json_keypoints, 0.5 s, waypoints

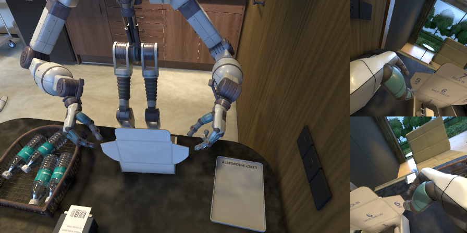R 669 -21 184, 33 76 -56, 92 -40 0, 11, tips 21 36 153, 23 80 155, 8 54 93. L 638 372 181, 33 -75 -57, -91 -41 1, 32, tips 21 -22 153, 22 -94 155, 9 -54 93. Base. Camera 1261 335 910, -72 -5 -70, -7 100 0
{"right": {"points": [629.5, -112.9, 250.8, 655.3, -15.3, 184.3, 683.4, -27.5, 184.2], "thumb": [21.1, 35.9, 153.4], "index": [23.3, 79.6, 154.7], "middle": [8.5, 54.3, 92.9]}, "left": {"points": [598.4, 462.8, 249.8, 614.6, 362.0, 181.6, 661.7, 382.9, 181.3], "thumb": [21.3, -22.1, 153.1], "index": [21.7, -94.2, 154.7], "middle": [8.8, -53.8, 93.2]}, "base": [0.0, 0.0, 0.000]}

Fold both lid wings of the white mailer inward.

{"right": {"points": [630.4, -112.9, 249.7, 656.0, -15.2, 183.1, 684.3, -27.6, 183.0], "thumb": [21.4, 35.5, 153.2], "index": [23.1, 80.6, 155.0], "middle": [8.4, 54.2, 93.3]}, "left": {"points": [626.8, 465.3, 249.5, 643.2, 364.2, 181.7, 690.9, 385.7, 181.3], "thumb": [21.2, -21.9, 152.8], "index": [21.8, -94.0, 154.7], "middle": [8.1, -54.1, 93.2]}, "base": [0.0, 0.1, 0.001]}
